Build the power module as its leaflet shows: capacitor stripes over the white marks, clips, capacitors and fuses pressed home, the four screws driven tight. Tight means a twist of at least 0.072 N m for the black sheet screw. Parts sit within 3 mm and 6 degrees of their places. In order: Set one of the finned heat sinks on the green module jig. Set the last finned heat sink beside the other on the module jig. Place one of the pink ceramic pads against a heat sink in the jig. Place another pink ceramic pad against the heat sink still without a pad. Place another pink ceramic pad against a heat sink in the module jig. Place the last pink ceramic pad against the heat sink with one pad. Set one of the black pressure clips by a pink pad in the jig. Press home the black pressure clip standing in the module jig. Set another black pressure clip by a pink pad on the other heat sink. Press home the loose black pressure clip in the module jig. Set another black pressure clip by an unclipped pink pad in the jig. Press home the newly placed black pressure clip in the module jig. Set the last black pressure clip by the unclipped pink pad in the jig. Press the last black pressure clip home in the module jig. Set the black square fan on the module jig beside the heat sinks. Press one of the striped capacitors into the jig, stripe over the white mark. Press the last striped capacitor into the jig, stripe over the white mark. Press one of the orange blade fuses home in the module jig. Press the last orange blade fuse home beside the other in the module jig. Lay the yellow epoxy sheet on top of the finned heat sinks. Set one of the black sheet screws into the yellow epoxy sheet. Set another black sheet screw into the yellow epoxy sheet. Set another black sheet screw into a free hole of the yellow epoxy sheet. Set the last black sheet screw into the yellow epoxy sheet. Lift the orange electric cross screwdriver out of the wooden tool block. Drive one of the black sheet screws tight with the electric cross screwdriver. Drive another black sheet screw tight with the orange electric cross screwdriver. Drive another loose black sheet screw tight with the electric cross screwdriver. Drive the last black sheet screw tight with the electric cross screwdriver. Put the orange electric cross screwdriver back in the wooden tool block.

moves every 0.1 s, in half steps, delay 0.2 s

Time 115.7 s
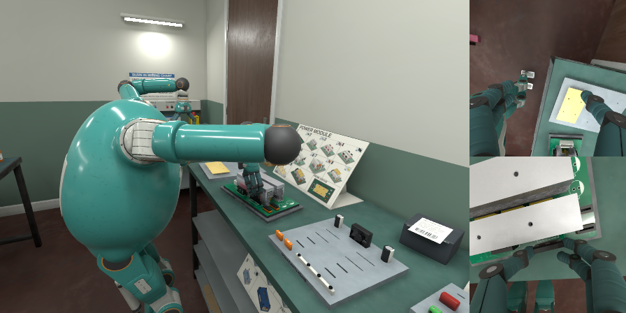C518 R520602454513599508538502408037t500472646i512530647m488522646e526535377 L433566566500600500584500554105t500562645i512439647m488439647e359516572

hold
R499508504500502500500
R500516508501504498500
R500520506
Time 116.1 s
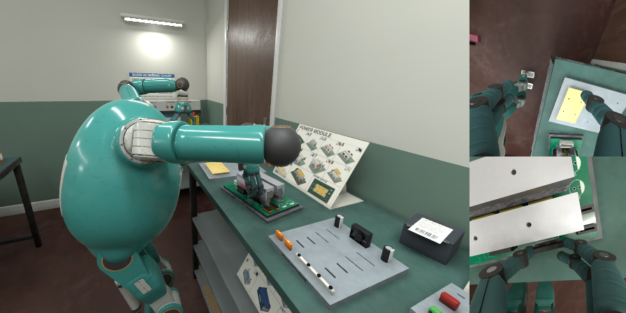C518 R520603454513599508538502408037t500472646i512530647m488522646e526535376 L433565566500600500584500554105t500562645i512439647m488439647e359515572

R501518502
R502512501
R504508501
R502508501
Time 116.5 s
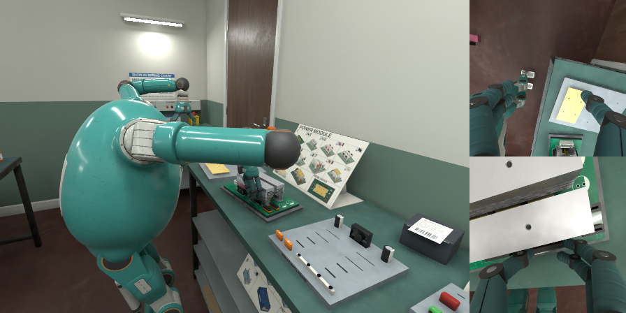C518 R520607455514599508537502407037t500472646i512530647m488522646e527537378 L433566567500600500584500554105t500562645i512439647m488439647e359515572

R500508500
R500506500
R502506501
Rt500504499i500491498m500501500
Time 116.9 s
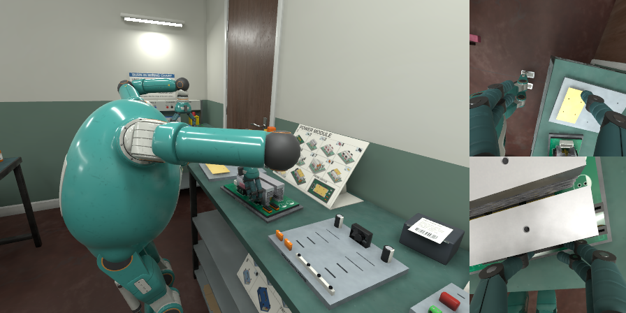C518 R521608455514599508537502407037t500472646i512530647m488522646e527538378 L433565566500600500584500554105t500562645i512439647m488439647e359515572

Rt500505499
Rt500507499i500490498m500499500
Rt500509498i500489497m500498499
R500502500t500507498i500491498
Rt500502500i500497500m500501500
Rt500499500i500501500m500502501
